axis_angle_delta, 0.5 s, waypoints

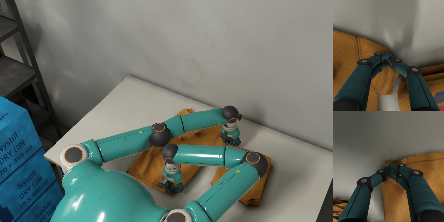R 322 -29 18, 0 0 -100, -1 100 0, 0, tips 0 -3 145, 12 9 147, -12 7 147. L 676 -90 19, 24 4 -97, -9 -99 -6, 0, tips 0 7 146, 12 -5 148, -12 -5 146. Camera -362 -589 1327, 55 46 -70, 60 -80 -5

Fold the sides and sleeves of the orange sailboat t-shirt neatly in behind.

right position: 0.0 -0.3 0.1; rotation: -0.76 0.32 0.57 0.4; thumb: 0.0 3.0 -2.0; index: 0.0 -2.6 -1.3; middle: 0.0 -2.3 -1.3
left position: 0.1 -0.1 0.2; rotation: -0.72 -0.38 0.58 0.8; thumb: 0.0 -3.2 -2.2; index: 0.0 2.9 -1.7; middle: 0.0 2.1 -1.2
